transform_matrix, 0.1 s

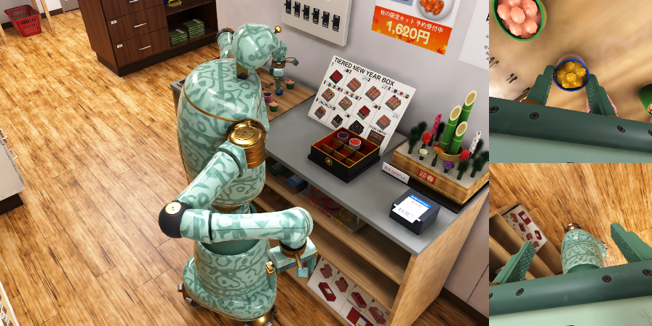R 165 -547 159, 1 0 -100, -94 -34 -1, 110. L 297 647 46, 0 0 -100, -18 -98 0, 47. Base. Camera 26 -1187 1112, 3 76 -65, 100 -7 -4
right matrix: 0.338 -0.941 0.011 0.165 -0.941 -0.338 0.001 -0.547 0.003 -0.010 -1.000 0.159; gripper: 0.110
left matrix: 0.983 -0.184 -0.001 0.297 -0.184 -0.983 -0.004 0.647 0.000 0.004 -1.000 0.046; gripper: 0.047
base: 0.000 0.000 0.000

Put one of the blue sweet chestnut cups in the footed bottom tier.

right matrix: 0.338 -0.941 0.011 0.165 -0.941 -0.338 0.001 -0.548 0.003 -0.011 -1.000 0.159
left matrix: 0.983 -0.184 0.000 0.298 -0.184 -0.983 -0.005 0.645 0.000 0.005 -1.000 0.060; gripper: 0.042
